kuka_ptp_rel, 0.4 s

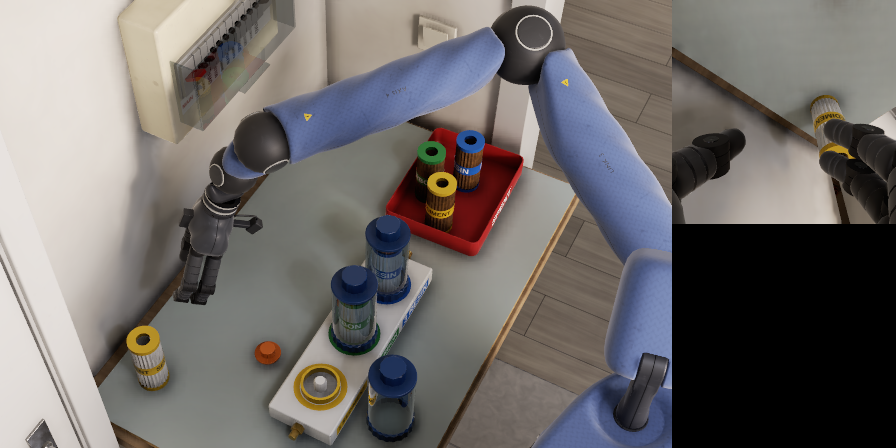R joints 118 5 -102 92 -57 18 32, 752 296 1048, 16 35 -92, -90 44 2, 66, tips 0 -45 176, 15 44 178, -15 43 178. Torso joints 561. Camera -287 648 2472, 54 -34 -77, -55 -84 -1

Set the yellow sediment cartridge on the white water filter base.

PTP_REL {A1 -0.59, A2 -8.46, A3 0.68, A4 -6.62, A5 -0.02, A6 -0.05, A7 2.22}
GRIP(66.9)
